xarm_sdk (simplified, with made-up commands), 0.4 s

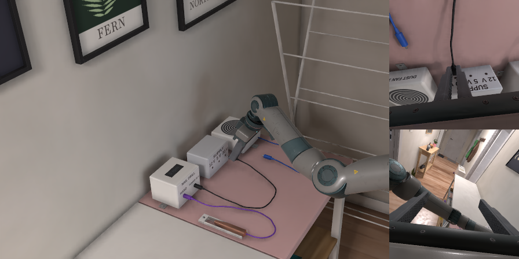R 352 125 1300, -8 95 -29, 93 18 31, 128. L 866 315 847, 43 8 -90, -19 98 0, 11. Camera -134 1446 1890, 62 -59 -52, -71 -70 -6
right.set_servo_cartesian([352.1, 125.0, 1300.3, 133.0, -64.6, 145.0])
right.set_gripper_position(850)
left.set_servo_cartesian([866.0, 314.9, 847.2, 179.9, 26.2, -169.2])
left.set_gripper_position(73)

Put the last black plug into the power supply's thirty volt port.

right.set_servo_cartesian([352.4, 124.9, 1300.2, 132.9, -64.6, 145.1])
left.set_servo_cartesian([880.2, 316.3, 847.6, 179.9, 26.2, -169.3])
left.set_gripper_position(0)
